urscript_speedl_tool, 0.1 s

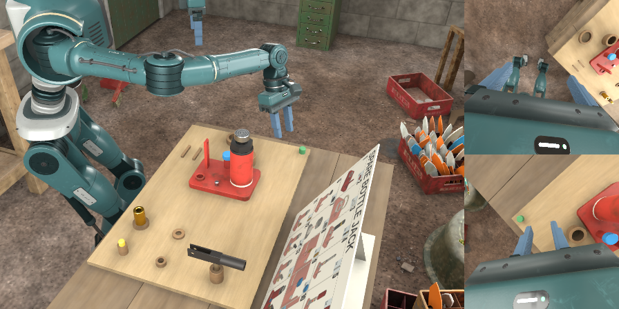R 142 719 1042, 18 96 -20, -72 -1 -69, 36. L -104 541 1285, 0 100 0, 17 0 -99, 110. Base. Camera 828, 0 61 79, 100 0 0

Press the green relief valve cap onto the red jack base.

speedl(in_tool([0.061, -0.141, 0.133, 0.37, -0.05, -1.35]), a=5) # right
rq_move(171) # right
speedl(in_tool([0.000, 0.000, 0.000, 0.00, 0.00, 0.00]), a=5) # left
rq_move(0) # left
set_base([0.000, 0.000, 0.00])
